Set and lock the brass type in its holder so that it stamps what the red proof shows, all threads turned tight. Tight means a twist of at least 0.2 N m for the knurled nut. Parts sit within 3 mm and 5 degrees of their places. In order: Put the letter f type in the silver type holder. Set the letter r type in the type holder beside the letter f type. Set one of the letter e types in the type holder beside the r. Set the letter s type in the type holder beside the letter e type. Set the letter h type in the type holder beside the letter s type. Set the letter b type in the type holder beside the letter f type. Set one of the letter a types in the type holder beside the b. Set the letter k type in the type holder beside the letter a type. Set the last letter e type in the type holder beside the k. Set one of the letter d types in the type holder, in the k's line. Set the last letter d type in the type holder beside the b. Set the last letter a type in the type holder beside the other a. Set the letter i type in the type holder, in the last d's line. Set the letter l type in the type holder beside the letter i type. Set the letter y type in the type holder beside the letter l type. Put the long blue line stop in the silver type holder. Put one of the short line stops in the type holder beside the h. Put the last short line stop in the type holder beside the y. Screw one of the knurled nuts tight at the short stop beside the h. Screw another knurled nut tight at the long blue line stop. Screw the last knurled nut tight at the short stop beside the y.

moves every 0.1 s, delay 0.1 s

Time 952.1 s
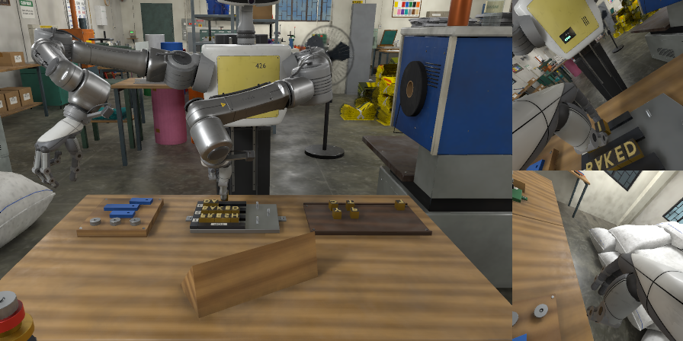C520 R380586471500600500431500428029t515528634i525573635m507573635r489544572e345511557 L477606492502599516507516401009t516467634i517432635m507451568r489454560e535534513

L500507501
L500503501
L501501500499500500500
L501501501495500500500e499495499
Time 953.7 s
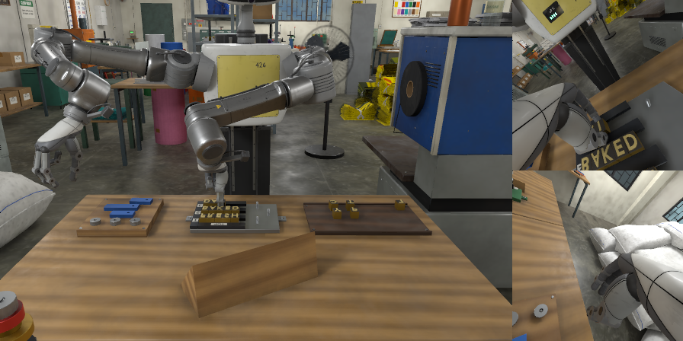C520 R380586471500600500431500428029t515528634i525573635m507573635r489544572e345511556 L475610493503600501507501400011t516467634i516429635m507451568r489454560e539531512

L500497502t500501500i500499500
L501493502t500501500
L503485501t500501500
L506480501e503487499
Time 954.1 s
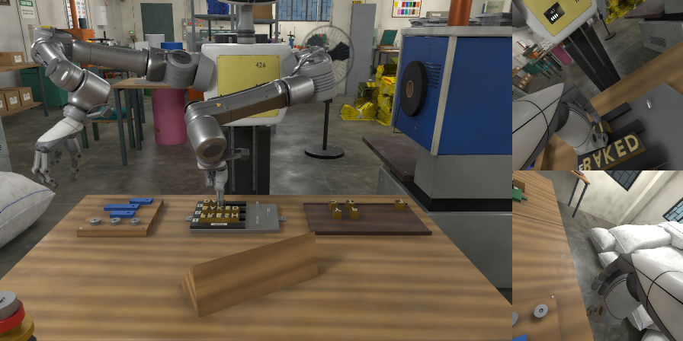C520 R380586471500600500431500428029t515528634i525573635m507573635r489544572e345511556 L475607493503600501507501400012t515468634i516428635m507451568r489454560e540530512

L512485502t500502500m500501503r500501503
L521492502m500502507r500501506
L541495502m499502508r500501506e536496498
L560496502501499501500m499500505r500501506e553491501
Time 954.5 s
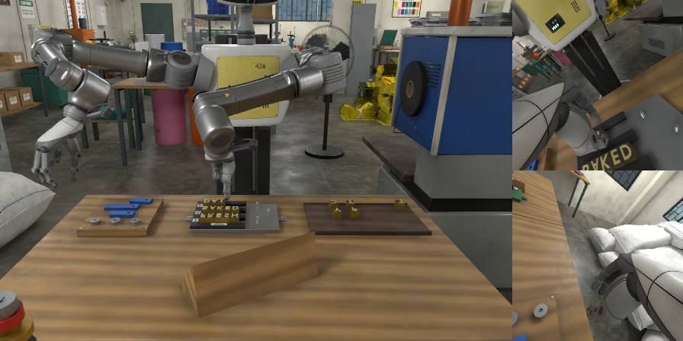C520 R380586471501600500431500428029t515528634i525573635m507573635r489544572e345511556 L488602493502600501507501400013t515470634i517428636m507453575r489455566e550525512

L569496502m499499504r500501505e559491505
L571496503m500500502r500501504e558493509
L569496503m500500502r500501502e554494512
L569497502m500500502e551495515
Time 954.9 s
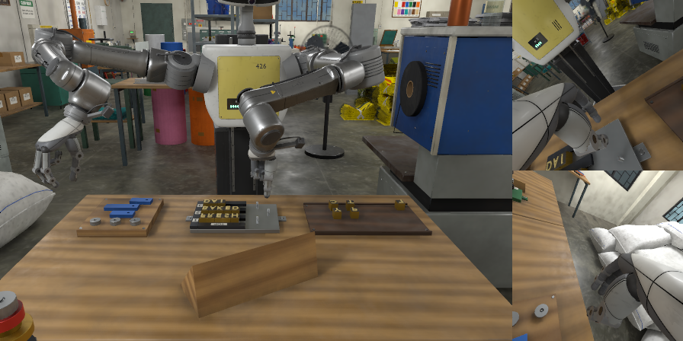C520 R380586471500600500431500428029t515528634i525573635m507573635r489544572e345511557 L514601494501600501507501400013t515470634i517428636m507453578r489456571e576520516

L570498502501499500500m500500502e548494517
L571499502m500500502e546497519
L570500502e543499521
L570501503e539499522
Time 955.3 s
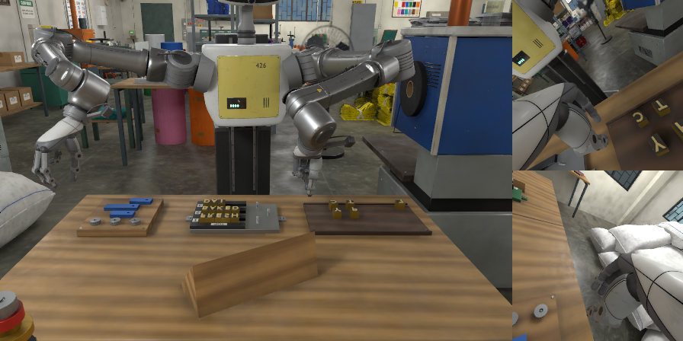C520 R380586471500600500431500428029t515528634i525573635m507573635r489544572e345511557 L543601495500600502508502400013t515470634i517428636m507453580r489457571e597518525

L570501503e536499523
L570502502500500500500e533501523
L570504502e530502523
L570504502e526502522
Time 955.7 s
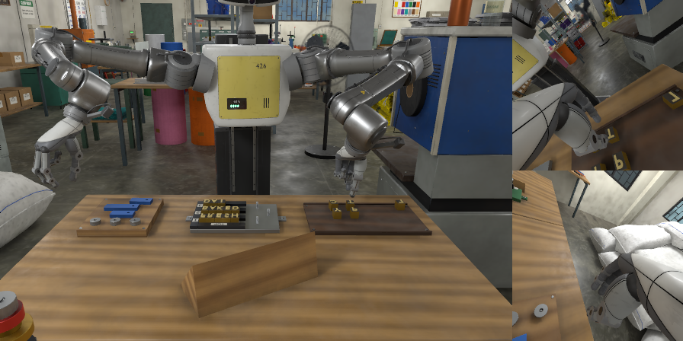C520 R380586471500600500431500428029t515528634i525573635m507573635r489544572e345511557 L572602496499600502509502400013t515470634i517428636m507453580r489457571e612518536

L568505503501499500500e522504520
L564504502e517504516
L548503502
L530502502
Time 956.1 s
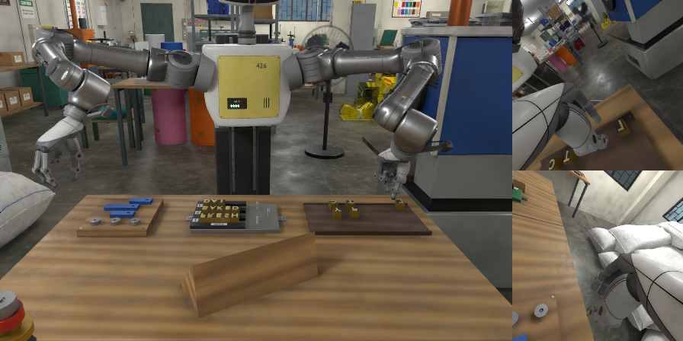C520 R380586471500600500431500428029t515528634i525573635m507573635r489544572e345511557 L597604497498600503510503400013t515470634i517428636m507453580r489457571e620519544

L514501501
hold
hold
hold
